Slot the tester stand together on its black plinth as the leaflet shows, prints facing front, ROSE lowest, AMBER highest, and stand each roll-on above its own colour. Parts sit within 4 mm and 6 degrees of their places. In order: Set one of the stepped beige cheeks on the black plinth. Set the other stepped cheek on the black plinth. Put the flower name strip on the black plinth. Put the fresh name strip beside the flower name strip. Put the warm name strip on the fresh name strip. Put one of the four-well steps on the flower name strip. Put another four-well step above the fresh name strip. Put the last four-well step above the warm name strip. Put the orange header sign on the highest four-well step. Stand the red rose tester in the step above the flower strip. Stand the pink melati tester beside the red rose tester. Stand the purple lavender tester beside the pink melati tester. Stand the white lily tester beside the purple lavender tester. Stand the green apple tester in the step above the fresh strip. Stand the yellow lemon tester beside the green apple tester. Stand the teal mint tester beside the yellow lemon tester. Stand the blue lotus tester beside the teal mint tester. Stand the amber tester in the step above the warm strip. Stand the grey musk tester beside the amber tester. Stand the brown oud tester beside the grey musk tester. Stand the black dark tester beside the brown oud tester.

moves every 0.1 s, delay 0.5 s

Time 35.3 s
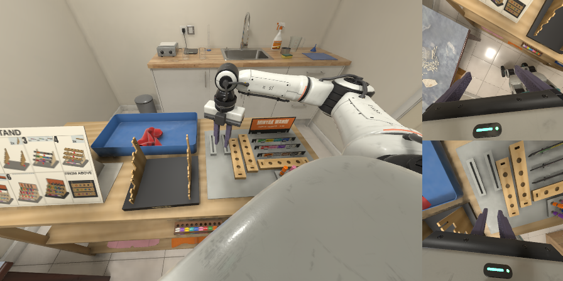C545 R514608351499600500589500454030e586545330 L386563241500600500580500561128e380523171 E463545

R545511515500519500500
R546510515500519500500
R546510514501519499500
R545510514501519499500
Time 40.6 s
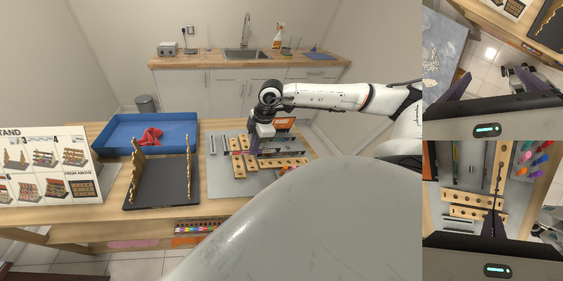C545 R537615344501600500507500400003e605541316 L386563241500600500580500561128e380523171 E463545

R453498475
R453502476
R452504476
R452506477e445507510
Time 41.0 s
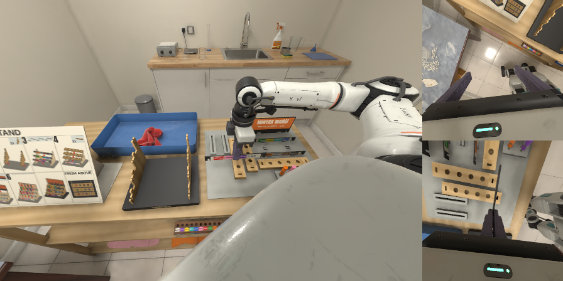C545 R517609332501600500507500400003e589545328 L386563241500600500580500561128e380523171 E463545

R451508478500499501500
R451511480
R452514481
R451513483
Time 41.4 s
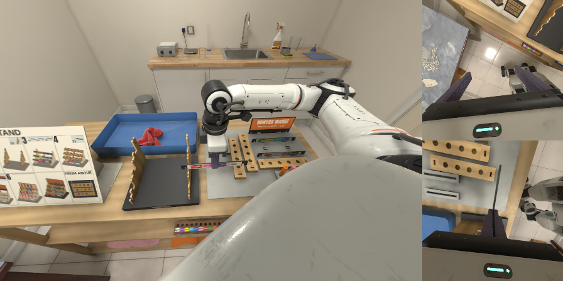C545 R497608321501600500507500400003e566550337 L386563241500600500580500561128e380523171 E463545

R452512485
R458512488
R466513492
R480516496
